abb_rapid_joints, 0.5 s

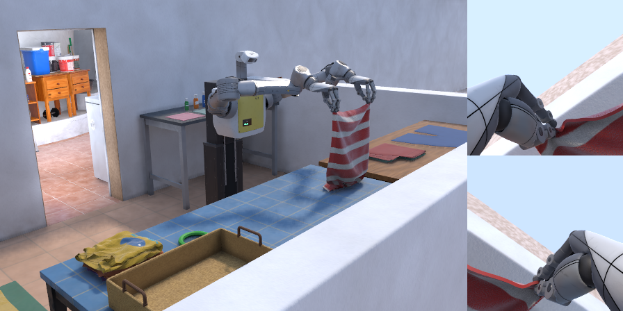R joints 100 60 -82 106 48 -67 81, 774 -153 423, 42 0 -91, 91 -1 42, 0, tips 17 42 135, 26 53 135, 7 55 136, -11 51 131. L joints 100 59 -81 105 48 -67 80, 776 143 422, 42 0 -91, -91 1 -42, 0, tips 17 -44 134, 25 -55 136, 3 -55 136, -11 -51 131. Torso joints 676. Base. Camera 1875 -1914 810, -68 68 -28, 71 70 -3
T_ROB_R: MoveAbsJ [100.4,60.5,-81.8,105.7,48.2,-66.6,80.8], vmax, fine, tool0;
T_ROB_R: g_MoveTo 0.0;
T_ROB_R: Set_thumb [17.0,41.7,134.8];
T_ROB_R: Set_index [26.0,52.9,135.4];
T_ROB_R: Set_middle [6.7,54.8,135.7];
T_ROB_R: Set_ring [-11.2,51.3,131.5];
T_ROB_L: MoveAbsJ [100.0,59.2,-81.1,104.8,48.3,-66.7,79.6], vmax, fine, tool0;
T_ROB_L: g_MoveTo 0.0;
T_ROB_L: Set_thumb [17.4,-43.9,134.2];
T_ROB_L: Set_index [25.3,-55.1,136.0];
T_ROB_L: Set_middle [3.0,-55.4,135.5];
T_ROB_L: Set_ring [-11.3,-51.2,131.1];
Set_torso [676.0];
Set_base [0.0,0.0,0.0];

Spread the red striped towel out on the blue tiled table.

T_ROB_R: MoveAbsJ [100.4,60.6,-81.8,105.9,48.0,-66.8,81.0], vmax, fine, tool0;
T_ROB_R: Set_thumb [22.0,81.7,113.8];
T_ROB_R: Set_index [18.4,31.1,124.4];
T_ROB_R: Set_middle [5.6,42.4,129.3];
T_ROB_R: Set_ring [-11.2,50.8,131.4];
T_ROB_L: MoveAbsJ [100.0,59.4,-81.0,105.1,48.3,-66.8,79.6], vmax, fine, tool0;
T_ROB_L: Set_thumb [22.4,-80.8,114.2];
T_ROB_L: Set_index [19.1,-31.2,124.1];
T_ROB_L: Set_middle [5.2,-43.5,128.9];
T_ROB_L: Set_ring [-11.3,-52.0,131.1];
Set_base [0.0,0.3,0.0];
